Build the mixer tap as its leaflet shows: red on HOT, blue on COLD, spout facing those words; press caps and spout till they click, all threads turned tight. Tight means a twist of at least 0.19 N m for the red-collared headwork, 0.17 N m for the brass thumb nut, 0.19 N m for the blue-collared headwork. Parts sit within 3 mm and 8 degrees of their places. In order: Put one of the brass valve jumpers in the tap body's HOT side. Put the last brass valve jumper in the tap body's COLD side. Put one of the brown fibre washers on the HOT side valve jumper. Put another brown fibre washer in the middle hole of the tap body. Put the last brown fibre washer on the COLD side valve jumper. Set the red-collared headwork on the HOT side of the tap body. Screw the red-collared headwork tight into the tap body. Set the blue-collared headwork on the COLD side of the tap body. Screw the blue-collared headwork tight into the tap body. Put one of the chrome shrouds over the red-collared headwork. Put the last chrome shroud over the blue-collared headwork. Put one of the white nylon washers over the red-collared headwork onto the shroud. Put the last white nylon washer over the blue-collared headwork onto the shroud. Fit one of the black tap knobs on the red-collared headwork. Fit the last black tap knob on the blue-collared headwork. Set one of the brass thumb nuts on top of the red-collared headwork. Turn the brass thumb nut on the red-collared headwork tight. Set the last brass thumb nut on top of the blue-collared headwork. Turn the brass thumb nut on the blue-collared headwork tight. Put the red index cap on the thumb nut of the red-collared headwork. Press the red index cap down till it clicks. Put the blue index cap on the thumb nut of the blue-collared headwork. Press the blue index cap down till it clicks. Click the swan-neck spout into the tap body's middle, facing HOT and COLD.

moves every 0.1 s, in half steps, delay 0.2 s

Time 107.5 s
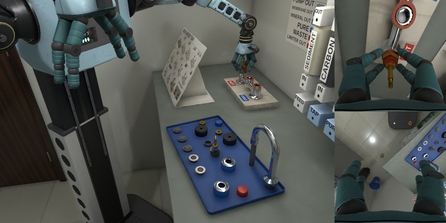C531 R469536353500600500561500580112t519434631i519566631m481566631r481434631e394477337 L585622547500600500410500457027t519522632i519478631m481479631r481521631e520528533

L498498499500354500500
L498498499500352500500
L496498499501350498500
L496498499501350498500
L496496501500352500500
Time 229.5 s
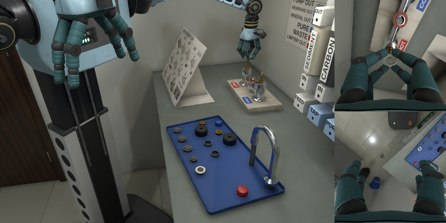C531 R469536353500600500561500580112t519434631i519566631m481566631r481434631e394478337 L588604540500600500410500457005t519510630i519489630m481490630r481509630e516522536

L498550501i501507497m501506497r501493497
L498546499i501507497m501507497r501493497
L498538501i501506497m501507497r501494497
L498528499i501506497m501507497r501494497
L496520501i501507497m501506497r501494497
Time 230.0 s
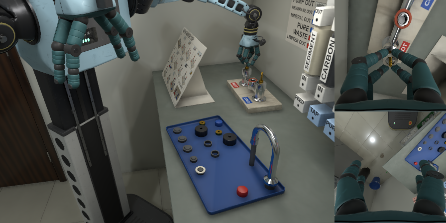C531 R469536353500600500561500580112t519434631i519566631m481566631r481434631e394478337 L588613541499600500410499456005t519510630i519489630m481490630r481509630e518525535

L496514499i501507497m501506497r501494497
Li501507498m501506498r501494498
Li501507498m502506498r501494498
Li502507497m502506498r502494498
Li502507497m502507498r502494498
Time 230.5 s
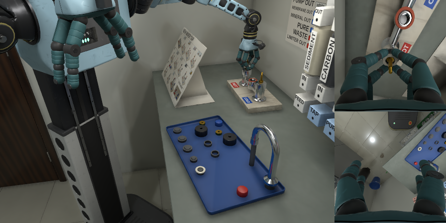C531 R469536353500600500561500580112t519434631i519566631m481566631r481434631e394478337 L588616541500600500410500456005t519510630i519488630m481490630r481510630e520527533

Li502507497m502507498r502494498
Li502507497m502507497r502493497
Lt499498499i501503499m501503499r501497499
Lt500499500i500499500m500499500r500500499
Lt500502500i500498500m500498500r500502500
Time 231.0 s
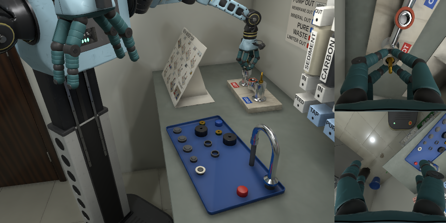C531 R469536353500600500561500580112t519434631i519566631m481566631r481434631e394478337 L588616541500600500410500456005t519510630i519489630m481490630r481510630e520527533

Lt500504500i500496500m500496500r500504500
Lt500511500i500491500m500490500r500510500
Lt499513501i500488501m500488501r500512501
Lt499513501m500487501r500513501
Lt500505501i500497501m500495501r500507501
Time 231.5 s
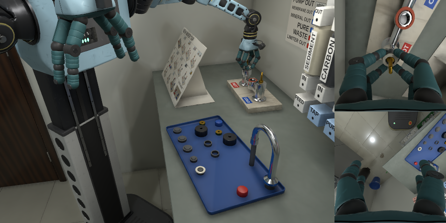C531 R469536353500600500561500580112t519434631i519566631m481566631r481434631e394478337 L588616541500600500410500456018t519516630i519482630m481484630r481515630e520527533

Lt500500501i500501500m500499500r500501500
Lt500497500
Lt500498500r500498500
Li500501500m500501500
hold
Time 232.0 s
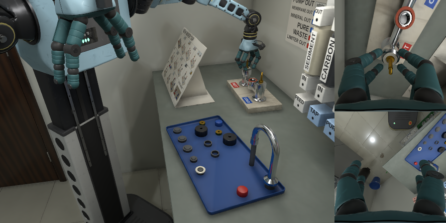C531 R469536353500600500561500580112t519434631i519566631m481566631r481434631e394478337 L588617541500600500410500456029t519523631i519477631m481477631r481523631e520527533

hold
L495466496
L491432489500504500500
L480396466498514499500
L463382438498526499500
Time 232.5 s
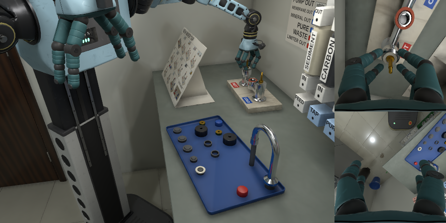C531 R469536353500600500561500580112t519434631i519566631m481566631r481434631e394478337 L588615541500600500410500456028t519522631i519478631m481478631r481522631e520526533

L446392402500540500500
L433414376500550500500e448460529
L424446354500558500500
L420470345499562502500
L417492342499564502500
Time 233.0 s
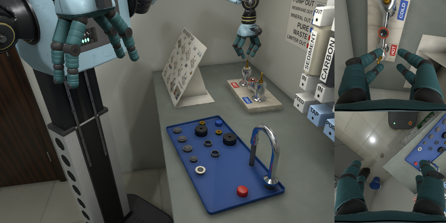C531 R469536353500600500561500580112t519434631i519566631m481566631r481434631e394478337 L580595525501600500403501476028t519522631i519478631m481478631r481522631e510516540

L415506342499564502500
L414516339498564501500
L414524339498564501500
L414530339498562501500
L415536342498562501500
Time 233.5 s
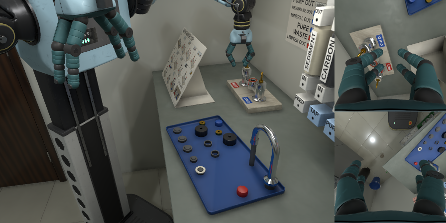C531 R469536353500600500561500580112t519434631i519566631m481566631r481434631e394478337 L565595495501600501402500518028t519522631i519478631m481478631r481522631e508514541

L417542344498560501500
L419544345498558501500
L418548347498558501500
L418550347498556501500e574592404
L417554348498556499500
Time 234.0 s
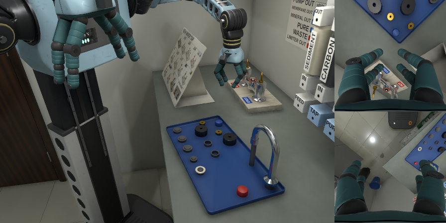C531 R469536353500600500561500580112t519434631i519566631m481566631r481434631e394478337 L550603464500600501417500556028t519522631i519478631m481478631r481522631e520524533

L419556349498554499500
L421558351498552499500
L421562351498550499500
L422564354498548499500
L422568354498546499500
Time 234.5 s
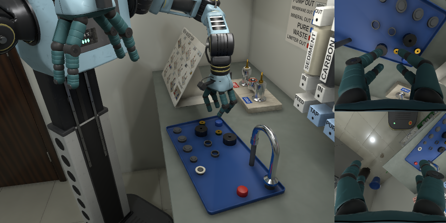C531 R469536353500600500561500580112t519434631i519566631m481566631r481434631e394478337 L535614434500600500443499582028t519522631i519478631m481478631r481522631e533543512

L424570361498540499500
L430570371498532499500
L443566393498522499500
L455558417
L472540451498506499500
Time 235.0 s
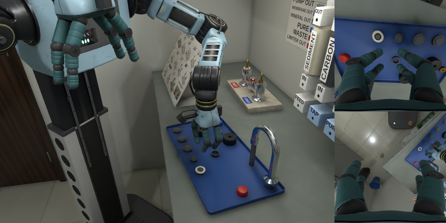C531 R469536352500600500561500580112t519434631i519566631m481566631r481434631e394478337 L520627406500600501468499595028t519522631i519478631m481478631r481522631e534558483

L486522475
hold
hold
hold
hold
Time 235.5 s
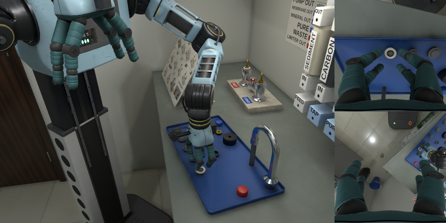C531 R469536352500600500561500580112t519434631i519566631m481566631r481434631e394478337 L516634398500600500472500596028t519522631i519478631m481478631r481522631e531562471

hold
hold
L501500504
hold
L501500504
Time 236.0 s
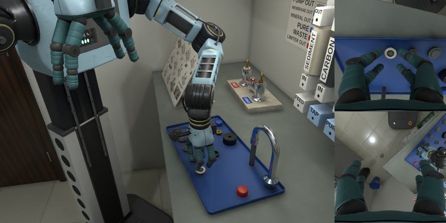C531 R469537352500600500561500580112t519434631i519566631m481566631r481434631e394478337 L516634398500600500472500596028t519522631i519478631m481478631r481522631e531562471

hold
hold
L499516502
L501534502
L499542504
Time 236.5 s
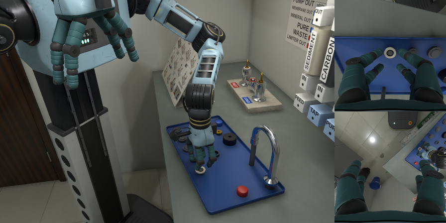C531 R469536352500600500561500580112t519434631i519566631m481566631r481434631e394478337 L516634398500600500472500596028t519522631i519478631m481478631r481522631e531562471

L499540502
L499530502
L499522502
L499514502
hold
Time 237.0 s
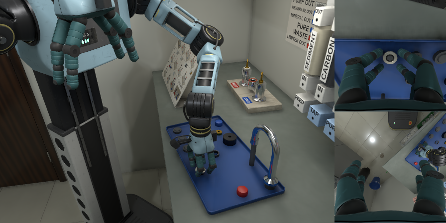C531 R469536352500600500561500580112t519434631i519566631m481566631r481434631e394478337 L516641398500600500472500596028t519522631i519478631m481478631r481522631e529564470

hold
hold
hold
Lt500495500i500505500m500505500r500495500
hold
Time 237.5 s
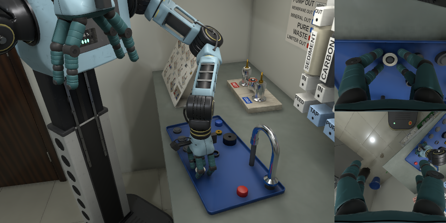C531 R469536352500600500561500580112t519434631i519566631m481566631r481434631e394478337 L516642398500600500472500596028t519522631i519478631m481478631r481522631e529565470

Lt500495500
Lt500494500i500505500m500505500r500495500
Lt500495500i500505500m500504500r500496500
Lt500494500m500504500r500496500
Li500505500m500505500r500495500
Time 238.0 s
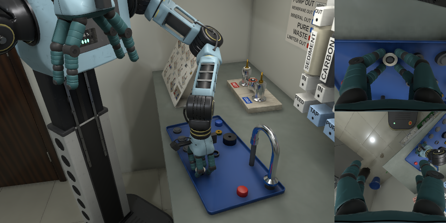C531 R469537352500600500561500580112t519434631i519566631m481566631r481434631e394478337 L516642398500600500472500596015t519515631i519484631m481484631r481516631e529565470

Lt500499500i500505500
Lt500497499i500503499m500503499r500498499
Lt500494497i500507497m500507497r500493497
Li500506497m500506497r500494497
Lt500496498
